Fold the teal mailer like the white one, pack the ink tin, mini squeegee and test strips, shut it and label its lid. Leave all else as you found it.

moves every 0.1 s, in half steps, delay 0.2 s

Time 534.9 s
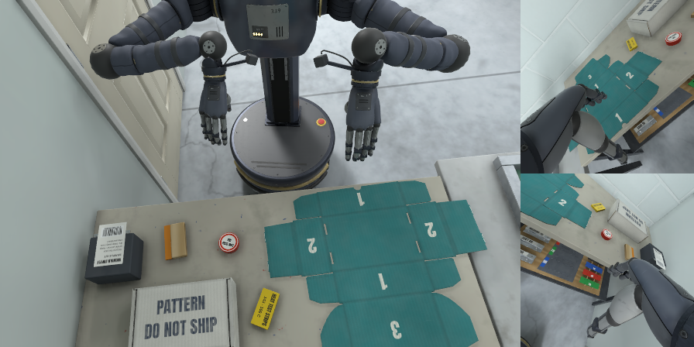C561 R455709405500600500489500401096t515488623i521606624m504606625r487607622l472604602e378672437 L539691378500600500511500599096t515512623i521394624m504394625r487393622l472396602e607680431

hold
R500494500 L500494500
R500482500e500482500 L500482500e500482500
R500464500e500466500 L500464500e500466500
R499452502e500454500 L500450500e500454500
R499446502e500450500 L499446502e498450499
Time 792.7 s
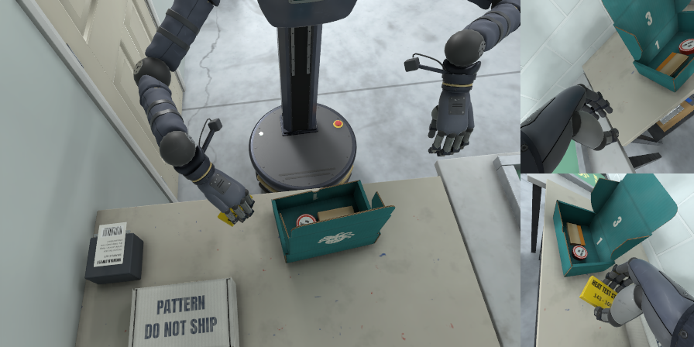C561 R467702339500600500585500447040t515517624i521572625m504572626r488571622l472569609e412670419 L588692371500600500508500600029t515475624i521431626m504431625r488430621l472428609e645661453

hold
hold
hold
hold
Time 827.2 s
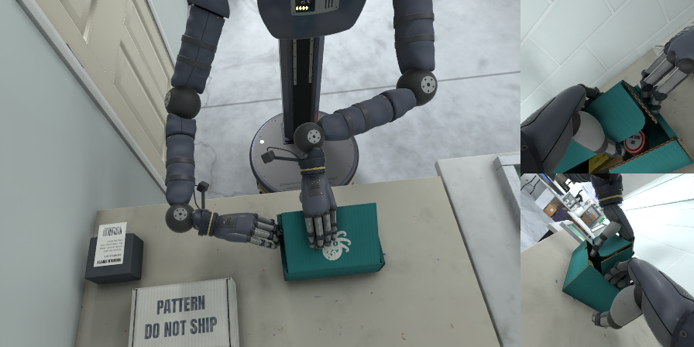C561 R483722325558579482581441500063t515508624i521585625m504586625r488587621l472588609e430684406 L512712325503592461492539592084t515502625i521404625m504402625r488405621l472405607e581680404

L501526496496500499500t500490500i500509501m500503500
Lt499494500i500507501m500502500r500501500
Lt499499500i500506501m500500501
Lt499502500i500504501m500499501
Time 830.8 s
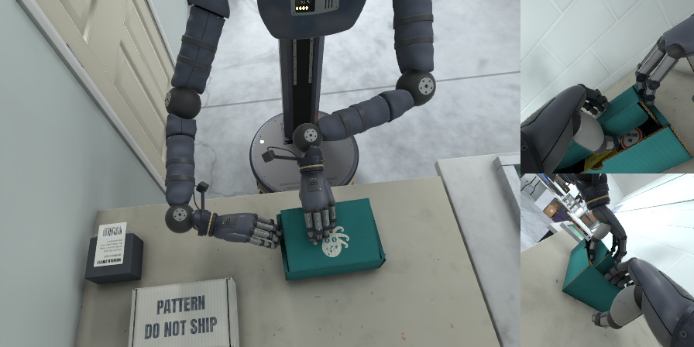C561 R483723325559579482580440501063t515508624i521586626m504586626r488587621l472588609e431684406 L512715328504587451492549587055t515487624i521417626m504416626r488417621l473423609e582684407

Lt500499500
hold
hold
hold
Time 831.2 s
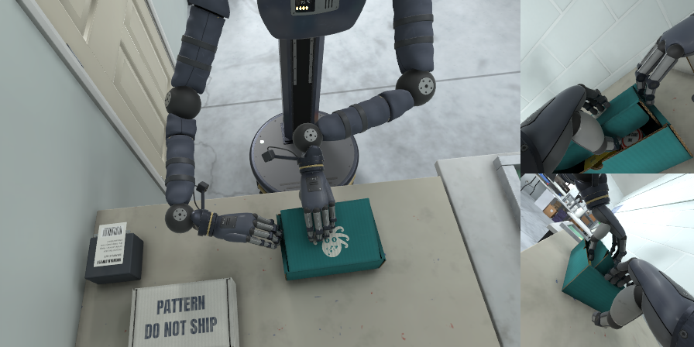C561 R483722325559579482580440501063t515508624i521586625m504586626r488587621l472588609e431684406 L512715328504587451492549587057t515489625i521417626m504416626r488417621l473423609e582684407

R500520500m501491499 L499496494516496501500
R500518500 L499488494529494503500t500491500i500512499m500502500r500501500
Rm501491499 L497486501529496503500t500490499
L498492511523498501500e496484488
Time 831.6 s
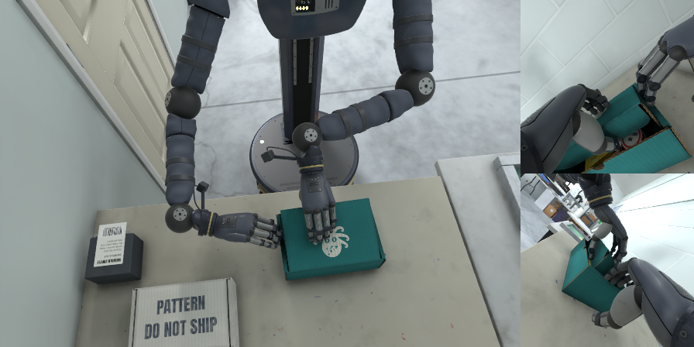C561 R483722325558579482580441501062t515508624i521585626m504585625r488587621l472588609e430684406 L512714328504592460490540591057t515489625i521418626m504416626r488417621l473423609e580682406

R497518501i500492500 L496494519514500500500t500493499
L496498524509500501500
Rm500492499 L496504524509500501500i500509499
L497508522513500502500t500496500i500507499m500503499r500501500
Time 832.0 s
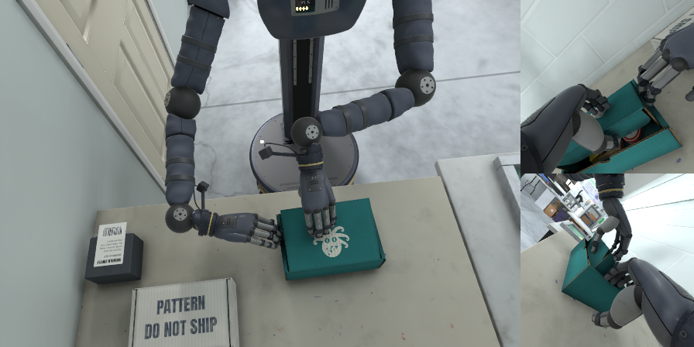C561 R483722325558579482581441501062t515508624i521585626m504585625r488587621l472588609e430684406 L511712332503596471489530595051t515485624i521421626m504417626r488417621l473423609e580681404

Ri500493500 L498510518519500501500
L498512513523500501500t500494499m500504499l500502500
Rm501493499 L496514509521500502500t500493499i500504500m500504500r500501500l500498500
L497516508516500501500t500493499i500504500
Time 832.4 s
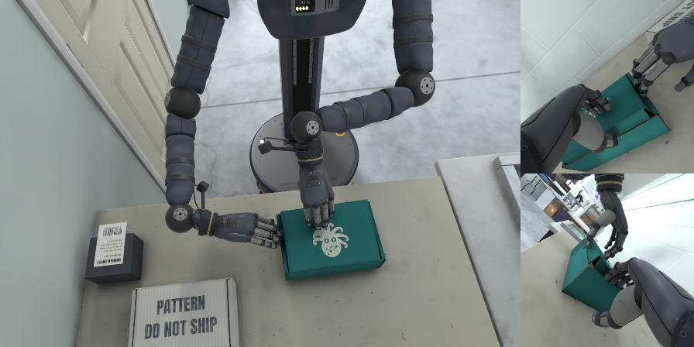C561 R483722325558579482581441501062t515508624i521585625m504585625r488587621l472588609e430684406 L511713337502598482488518598043t515480624i521425625m504420625r488418621l473424609e579681405

L498518506513500502500t500504501i500498501r500505500
L498518503512500501500t500507501i500497500
Ri500493500 L500512500507500500500
hold
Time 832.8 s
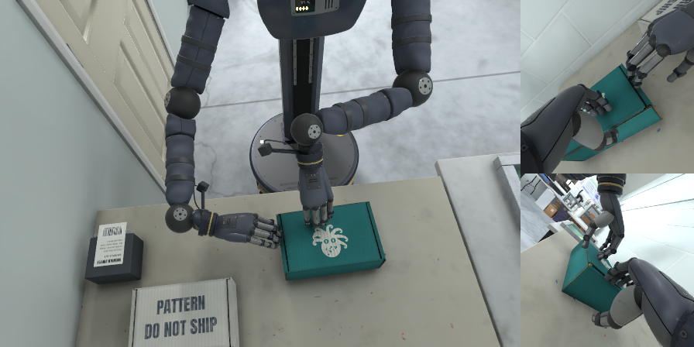C561 R483722325558579482581441501063t515508624i521585625m504586625r488587621l472588609e430684406 L510716339501600491488509599039t515478624i521425626m504424625r488421621l473421609e579681405

Ri500494500
R499502497500500500500 L499502497
Rm500493499
Rm500499500
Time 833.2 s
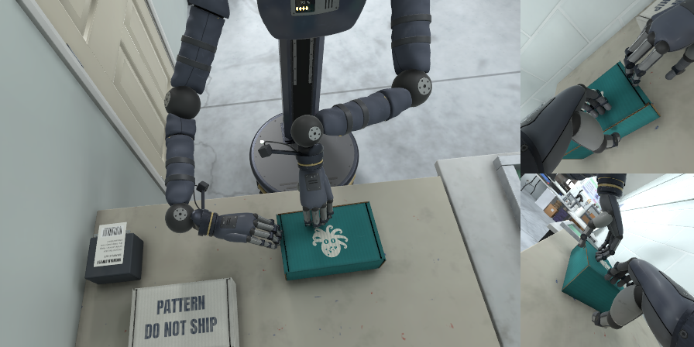C561 R483722325558579482581441501063t515508624i521586625m504585625r488587621l472588609e430684406 L510717339501600493488507599044t515482624i521423625m504424625r488423621l473421609e578681405

Rm499505501
Ri500496500m500506501
R500508500m500505500 L500502500
R500516500i500497499 L499504502502500501500
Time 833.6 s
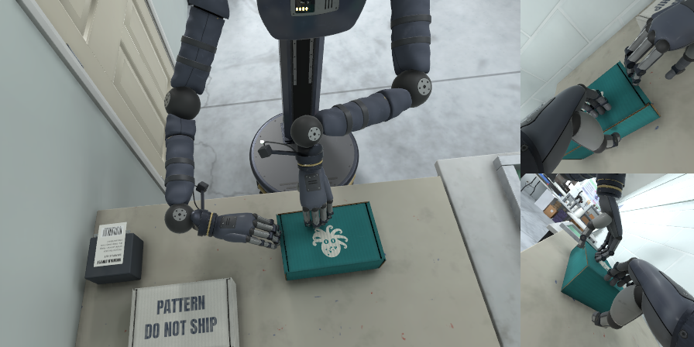C561 R483722325559579482580440501061t515508624i521584625m504584625r488587621l472588609e430684406 L510717339501600493488507599044t515482624i521424625m504424625r488423621l473421609e578681405

R499520502 L499506504
R502518501 L501506503503502499500i500501500
hold
Ri500493501 Li500502500
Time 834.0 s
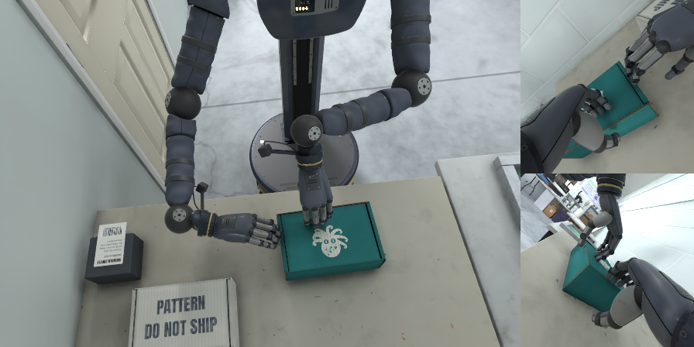C561 R482723325559578482580440501064t515508624i521588624m504586625r488587621l472588609e431684406 L510717340501600494489506599045t515482624i521422625m504424625r488423621l473421609e578682405

Ri500492501 Li500503500
R503502499t500507500i500495501r500492500l500493500 L499496497t500495500i500505500m500504500r499505500l500504500
R501478498502498504500t500512500i501497501r500488500l500489500 L499478497
R493454500501498503500t500511500r500488500l500490499 L499460497i500505500m500504500r500505500
R473436504498506499500t500510500i500501500r500489500l500490499 L500450500t500496500i500505500m500504500r500504500l499504500
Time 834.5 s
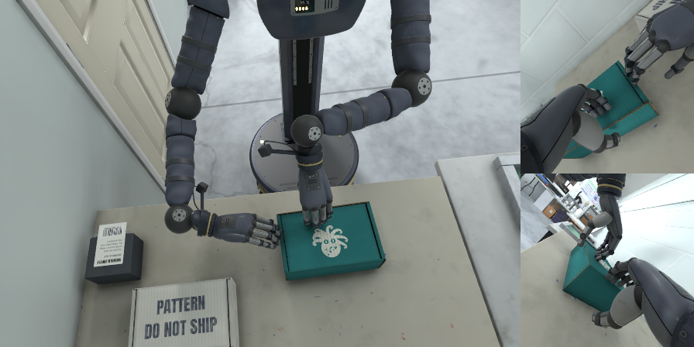C561 R482723325559578482580440501063t515509624i520587625m504586625r488585622l473586610e431685406 L510717340501600494489506599043t515482624i521424625m504424625r488424621l473422609e578682405

R449440511498516496500t500501500i500498500m500499500r500504500l500504500 L501458503t500499500i500501500m500500501l499504500
R427454515497526493500t501511498i500490500m500494500r500506500l500505500 Lt501486497i500507498m500503499l500503500
R415464517498532492500t500503500i500494500r500497500l500496500e429502572 L499496502t500497500i500502500m500501500
R411468517498536492500i500488500m500488500r500495500l500496500 Lt501487497i500508499m500505499
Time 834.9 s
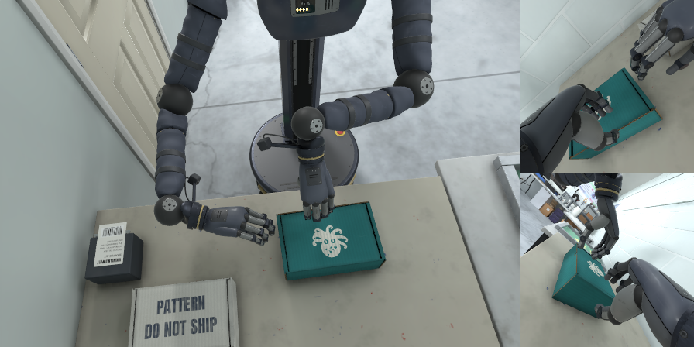C561 R477712326559578479580440497050t515521625i521585625m504586625r487572622l472575609e423684410 L510708339501600495489505599032t515477624i521430625m504429625r487430621l472428609e578679403

R411468517497536491500t499499501i500494500m500488500r500495500l500495500 L500500500t500501501i500499501m500500501
R412468519498534489500i500494500m500489500r500497500l500497500 Lt499505501m500500501
R412468519498534492500t500501500i500495500m500495500r500497500 Li500496501
R411470517498536492500t501508498i500494499m500499500
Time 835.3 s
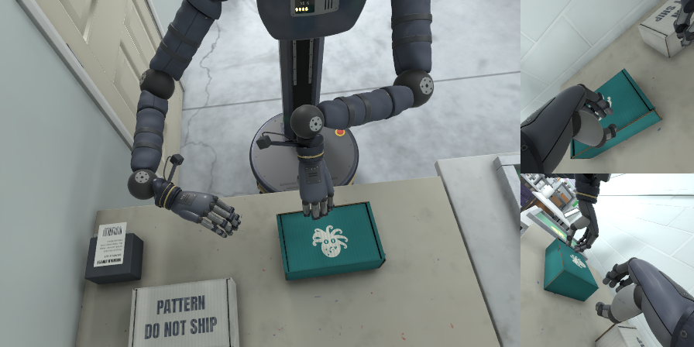C561 R458704328556574463573435479034t515524624i521573626m504574625r487572622l472574609e409684426 L510708339501600495489505599017t516466623i521436625m504432625r487431621l473429609e578679403

R412476515497536491500t502521494i500488497m500496499e468490568
R412484515497534491500t500499500i500499500m500499500
R413494518498534492500i500503501
R413506518498536492500
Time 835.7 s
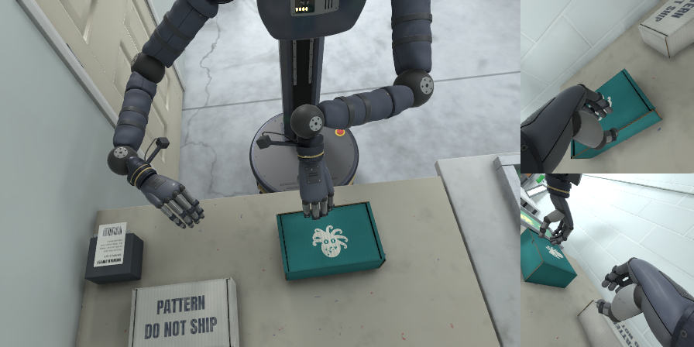C561 R437697332548569446559429461013t516537622i521563624m504567625r488569622l472571609e400682444 L510708339501600495489505599028t515474624i521432626m504431626r487431621l473429609e578678403

R411514517498536492500
R412524515498536492500e508518544
R412528515498536492500e513520538
R412530515498534492500t500499500e519522532
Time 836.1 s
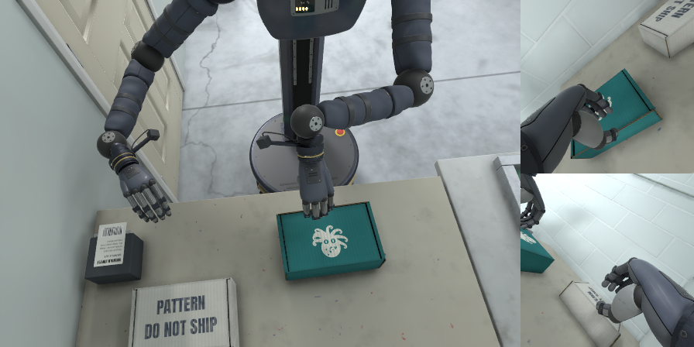C561 R417698335537566435542425448027t515526624i521568625m504568625r488569622l472571609e400685456 L510708339501600495489505599028t515474624i521432626m504431626r487431621l473429609e578679403

R412530515497534491500e521524526
R412532515497536491500
R412530515498536492500
R412530515497536493500
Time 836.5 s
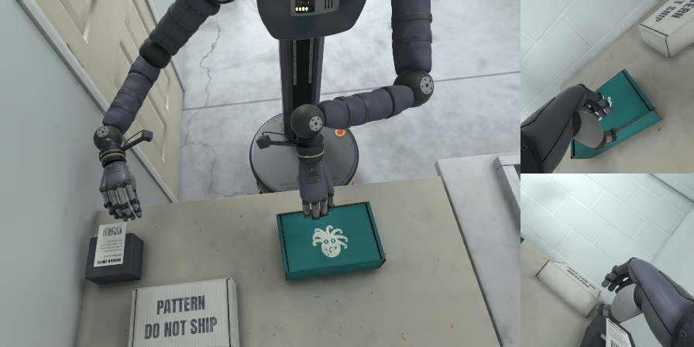C561 R398705338524563426522422441027t515525624i521568625m504568625r488569622l472571609e404690461 L510708339501600495489505599028t515474624i521432626m504431626r487431621l473429609e578679403

R431524513499530494500
R467514506
R492502502500504500500
hold
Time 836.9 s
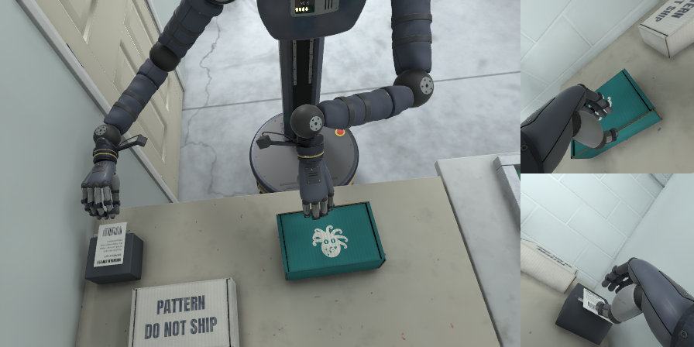C561 R381710341509561421504421439028t515525624i521568625m504568625r488569622l472571609e408694463 L510708339501600495489505599028t515474624i521432626m504431626r487431621l473429609e578679403

hold
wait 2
R501500498
hold
hold
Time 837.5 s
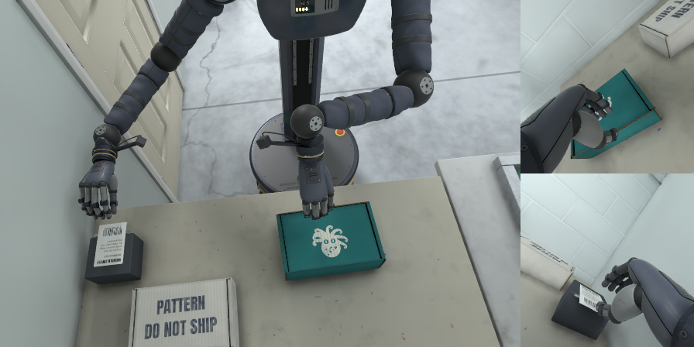C561 R381710341509561421504421439028t515525624i521568625m504568625r488569622l472571609e408694462 L510708339501600495489505599028t515474624i521432626m504431626r487431621l473429609e578679403

hold
R499516494
R495534489501498503500e509506477
R494540484e509506470
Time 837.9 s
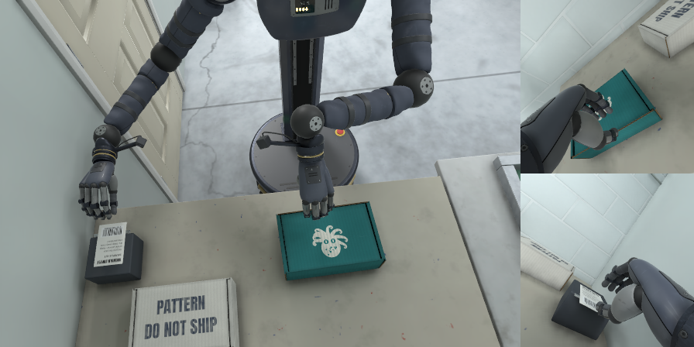C561 R381711340509561421504421439028t515525624i521568625m504568625r488569622l472571609e409694461 L510708340501600495489505599028t515474624i521432626m504431626r487431621l473429609e578679403

R494534481
R497524479502500501500
R501512477
R501504484
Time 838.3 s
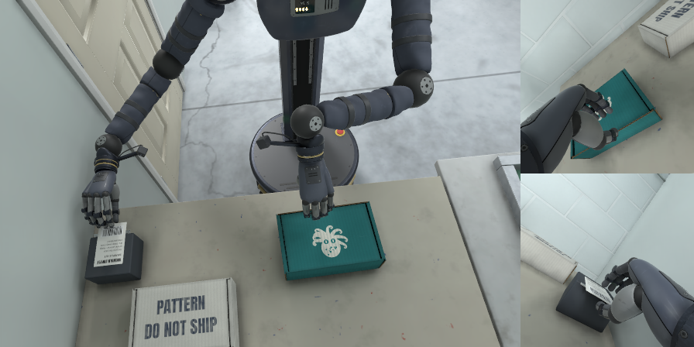C561 R380719336509561422506421439028t515525624i521568625m504568625r488569622l472571609e411696455 L510708339501600495489505599028t515474624i521432626m504431626r487431621l473429609e578679403

hold
hold
hold
hold
Rt500504500i500496500m500496500r500496500l500496500
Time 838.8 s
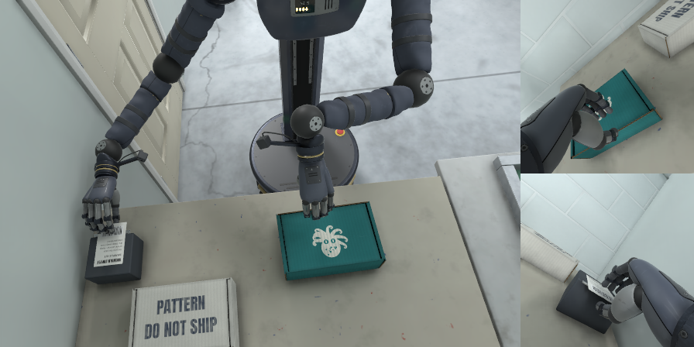C561 R380719334508562422506421439028t515525624i521568625m504568625r488569622l472571609e411696452 L510708339501600495489505599028t515474624i521432626m504431626r487431621l473429609e578679403

Ri500495500r500495500l500495500
Rt500504500i500495500m500496500r500495500l500495500
Rt500504500i500495500m500496500r500495500l500495500
Ri500495500m500496500r500495500l500495500
Rt500503500i500494500m500495500r500495500l500495500
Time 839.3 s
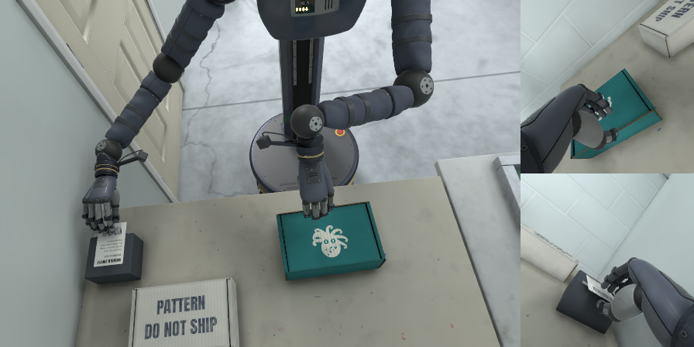C561 R380719334508562422506421439020t515529624i521563625m504564625r488564622l472567609e411696452 L510708339501600495489505599028t515474624i521432626m504431626r487431621l473429609e578679403

Rt500504500i500494500m500495500r500495500l500494500
Rt500504500i500494500m500495500r500495500l500494500
Rt500504500i500494500m500495500r500495500l501494500
Rt500504500m500495500r500494500l501495500
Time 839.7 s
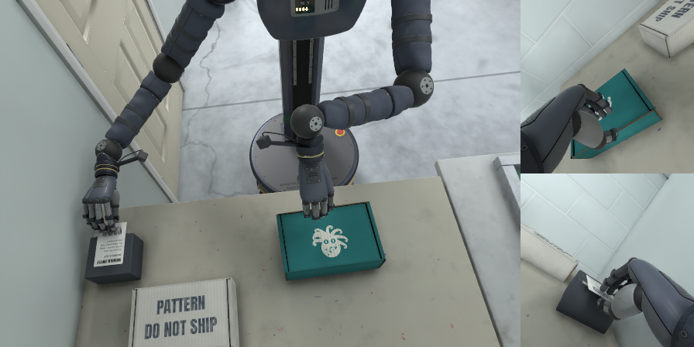C561 R380719334508562422506421439010t515533624i521557626m504559625r487558622l472560609e411696452 L510708339501600495489505599028t515474624i521432626m504431626r487431621l473429609e578679403

Rt500505500i500499499m500495500
Rt500502500i500497499m499500500r500496500l500496500
R501502498t501507498i499493498m500499499r500495500l500495500
Rt501512495i499491497m500497497
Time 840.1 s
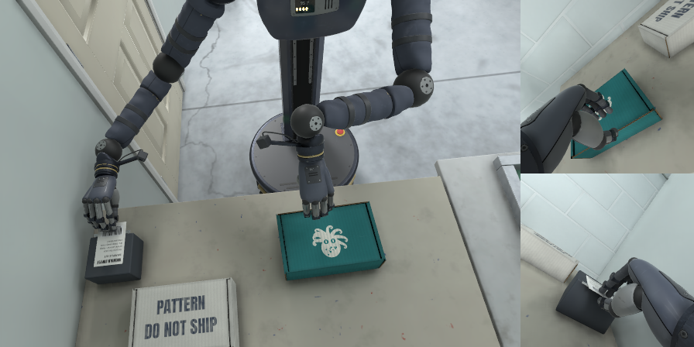C561 R380719334508562422506421439004t515535625i521554626m504554626r487551622l473553609e411696452 L510708340501600495489505599028t515474624i521432626m504431626r487431621l473429609e578679403

Rt502516494i499490496m500496498r501497498
Rr501495498
Ri499490497
Rr501496498
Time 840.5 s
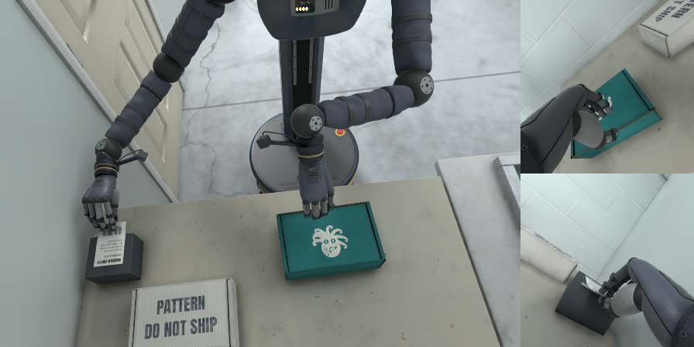C561 R380718334508561421507421439000t515538624i521552626m504553624r487550622l473549609e411696452 L510708340501600495489505599028t515474624i521432626m504431626r487431621l473429609e578679403

Rr501495498
hold
Rr501496498
hold
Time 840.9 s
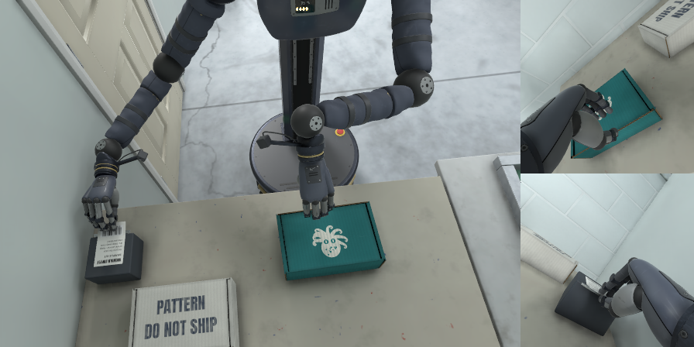C561 R380718334508561421507421439000t515538624i521551626m504552624r488550622l473549609e411696452 L510708340501600495489505599028t515474624i521432626m504431626r487431621l473429609e578679403

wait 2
R500506500
R500494500
R500482500
R502470501
R501458503t501511496
R501444503t501510497m501498499r500499500
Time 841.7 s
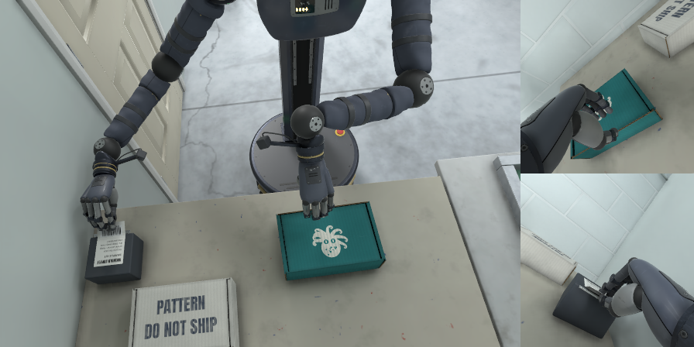C561 R380716334508562422506421439000t515539623i521551626m504552624r488549622l473549609e410695453 L510708339501600495489505599028t515474624i521432626m504431626r487431621l473429609e578679403

R502434501e465468522
R500430500e461462522
R500430500e463460518
R500428500e465460515
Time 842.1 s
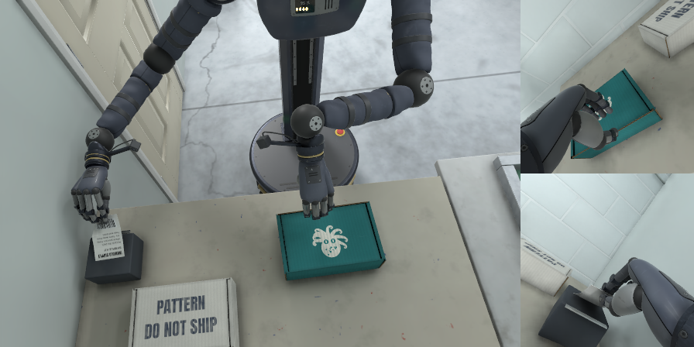C561 R380702334508562422506421438000t515540623i521550626m505552625r488547621l473549609e403688458 L510708339501600495489505599028t515474624i521432626m504431626r487431621l473429609e578679403

R500432500t501509497m500496498r500499499e467458513
R500458500e478472507
Re493490503
hold
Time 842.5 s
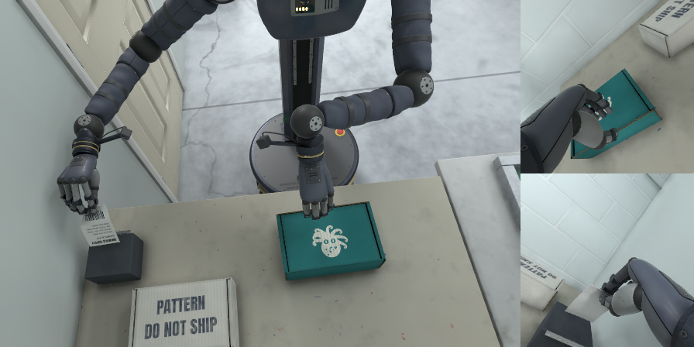C561 R380689334508562422506421439000t515540623i521550626m504552625r488546621l473549609e396680461 L510708339501600495489505599028t515474624i521432626m504431626r487431621l473429609e578678403

hold
hold
hold
hold
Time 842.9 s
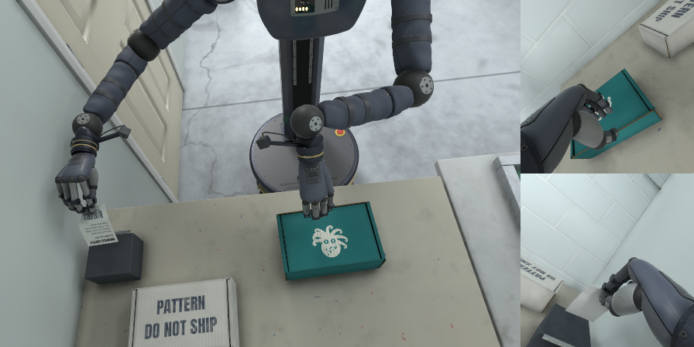C561 R380689334508562422506421439000t515540623i521550626m504552625r488546620l473549609e396680461 L510708339501600495489505599028t515474624i521432626m504431626r487431621l473429609e578678403

R499500502
hold
hold
hold
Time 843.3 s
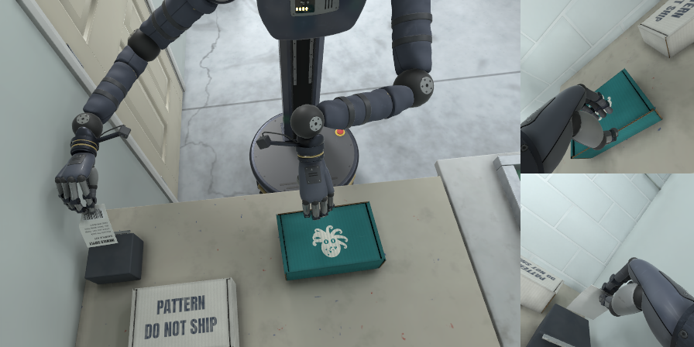C561 R380689334508562422506421439000t515540623i521550626m504552625r488546620l473549609e396680461 L510708339501600495489505599028t515474624i521432626m504431626r487431621l473429609e578678403

R546500497 L516498491502514501500
R592500493 L528498483503528499500
R615498491 L538496480504534498500
R614498493 L538496480504534498500
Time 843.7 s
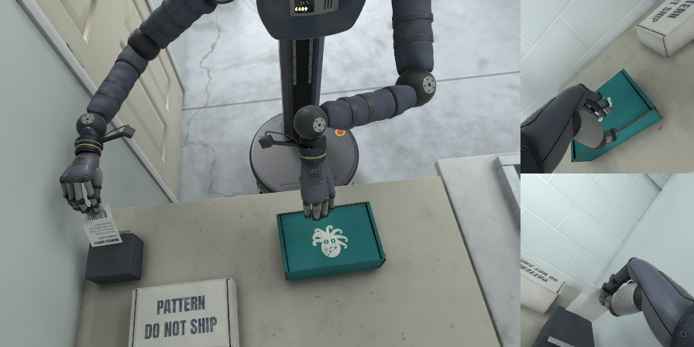C561 R388690334509562422506421438000t515540623i521550626m504552625r488546620l473549609e396680463 L513707338501600496499504600028t515474624i521432626m504431626r487431621l473429609e582678403

R611500494 L535498480504536498500e550482498
R608500491e476466481 L532498481504536498500e548480497
R609500490500498500500e483472469 L535498480503534499500
R611502491e487476459 L536498479503534499500
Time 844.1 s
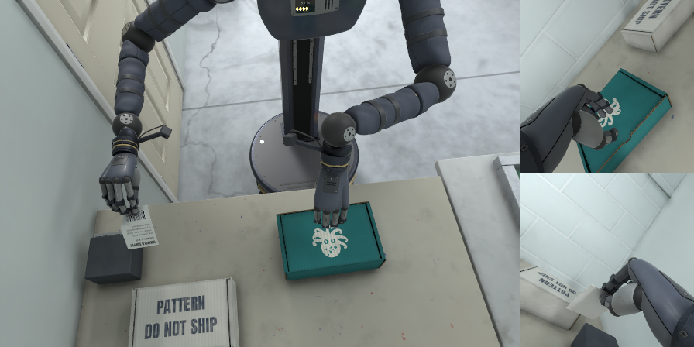C561 R412689332508562422506421439000t515540623i521550626m504552625r488546620l473549609e392674462 L520707334502600498525501597028t515474624i521432626m504431626r487431621l473429609e592674402

R611498494e494486452 L536496479504534498500
R609500492 L534496482504534498500
R608500491t502508497m500495497r500501500 L534496482504534498500
R609500492 L535498480504536498500
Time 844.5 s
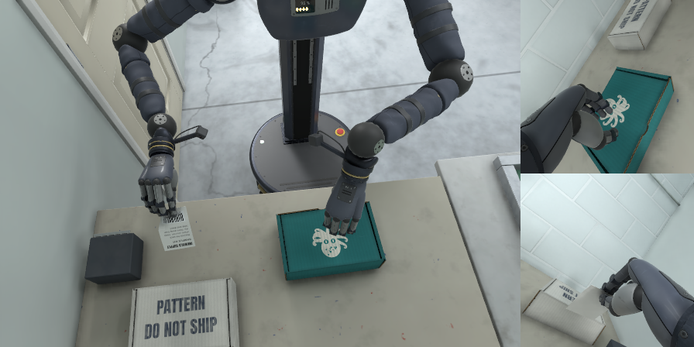C561 R433690330508562422507421439000t515540623i521550626m504552625r488546620l473549609e390671455 L527707330503600500545498589028t515474624i521432626m504431626r487431621l473429609e598672402

R611502494e543550452 L535498480503536499500
R612502492e554558452 L535496480503534499500
R611500494e560558451 L535498480504534498500
R609500492e565554450 L535498480504536498500
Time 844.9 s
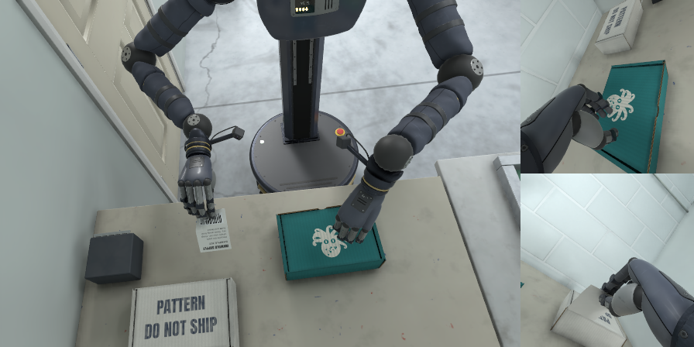C561 R459690328508562422507421439000t515540623i521550626m504552624r488547620l473549609e399681442 L535706326504600502569496572028t515474624i521432626m504431626r487431621l473429609e602667401

R608500491e573552450 L534498482504536498500
R609500492 L534496482502534497500
R611500494 L534496482502534497500
R609500492 L531498483503532499500
